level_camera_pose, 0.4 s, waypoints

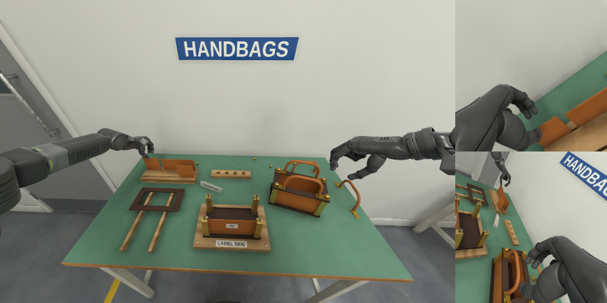R 329 306 309, -12 98 13, -66 -18 73, 31, tips 15 23 125, 24 70 126, 6 69 125, -10 40 66, -21 39 59. L -396 473 595, 1 99 17, -5 17 -98, 22, tips 15 -28 125, 24 -65 125, 6 -65 125, -10 -40 66, -22 -39 59. Base. Camera 1408, 0 61 79, 100 0 0
R582577327488598513434482573031t500500500i500500500m500500500r500500500l500500500 L401618399501599517495517402022t500500500i500500500m500500500r500500500l500500500 B500500500

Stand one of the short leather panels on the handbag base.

Ri499500500 L401628399501599517495517401022m500501500l500499500
